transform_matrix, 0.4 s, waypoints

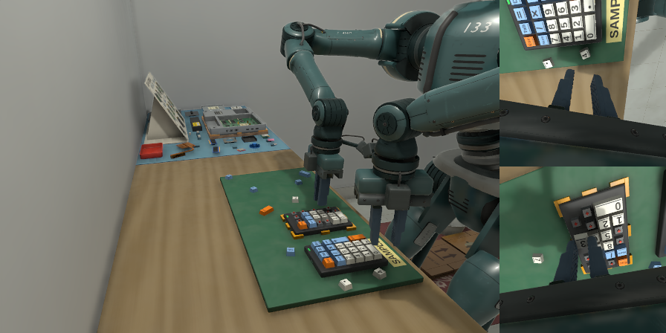R 383 -36 65, 6 0 -100, 7 100 0, 16. L 371 205 104, 0 1 -100, -94 34 0, 25. Base. Camera 709 652 447, -20 -91 -37, -97 23 -3
right matrix: -0.996 0.069 0.057 0.383 0.069 0.998 -0.003 -0.036 -0.057 0.001 -0.998 0.065; gripper: 0.016
left matrix: -0.341 -0.940 -0.002 0.371 -0.940 0.341 0.005 0.205 -0.004 0.003 -1.000 0.104; gripper: 0.025
base: 0.000 0.000 0.000

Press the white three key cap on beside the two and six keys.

right matrix: -0.998 0.016 0.057 0.374 0.016 1.000 0.001 -0.020 -0.057 0.002 -0.998 0.062; gripper: 0.011
